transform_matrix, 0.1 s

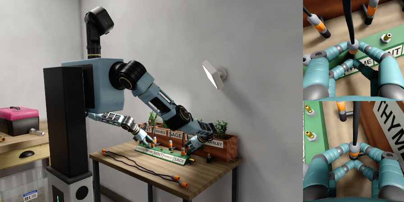R 576 -168 856, 21 72 -66, 97 -26 2, 13, tips 19 -13 130, 19 16 131, -19 6 128, -19 -4 127. L 481 72 862, 66 -22 -72, -34 -94 -3, 13, tips 19 14 130, 19 -16 131, -19 -6 128, -19 4 128. Base. Camera -537 -909 1305, 72 68 -11, 68 -73 -2
right matrix: 0.152 0.966 0.207 0.576 0.643 -0.256 0.722 -0.168 0.751 0.023 -0.660 0.856; gripper: 0.013; thumb: 0.019 -0.013 0.130; index: 0.019 0.016 0.131; middle: -0.019 0.006 0.128; ring: -0.019 -0.004 0.127
left matrix: 0.669 -0.342 0.660 0.481 -0.264 -0.939 -0.218 0.072 0.695 -0.028 -0.719 0.862; gripper: 0.013; thumb: 0.019 0.014 0.130; index: 0.019 -0.016 0.131; middle: -0.019 -0.006 0.128; ring: -0.019 0.004 0.128
base: 0.000 0.000 0.000

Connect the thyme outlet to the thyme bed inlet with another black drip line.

right matrix: 0.158 0.967 0.201 0.575 0.650 -0.255 0.716 -0.167 0.744 0.017 -0.668 0.846; gripper: 0.001; thumb: 0.018 0.013 0.116; index: 0.018 -0.026 0.100; middle: -0.019 -0.025 0.104; ring: -0.019 0.026 0.103
left matrix: 0.677 -0.342 0.652 0.481 -0.267 -0.939 -0.216 0.072 0.686 -0.028 -0.727 0.852; gripper: 0.000; thumb: 0.018 -0.015 0.114; index: 0.019 0.028 0.100; middle: -0.019 0.026 0.104; ring: -0.019 -0.027 0.103
